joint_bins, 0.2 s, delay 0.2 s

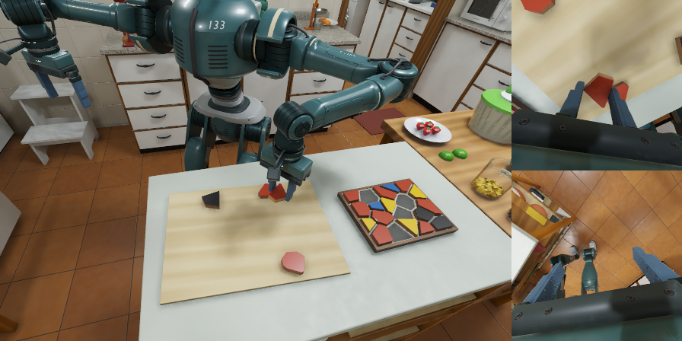R joints 108 63 -93 118 -77 97 -125, 385 -263 1082, 0 0 -100, 0 -100 0, 110. L joints 82 80 -87 121 -94 86 25, 363 353 960, 0 0 -100, -27 -96 0, 40. Torso joints 423. Base. Camera 792 432 1441, -68 -24 -69, -37 93 5

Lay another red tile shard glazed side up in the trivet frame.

128 128 128 128 128 128 128 255 124 149 130 121 131 124 155 89 128 128 128 128
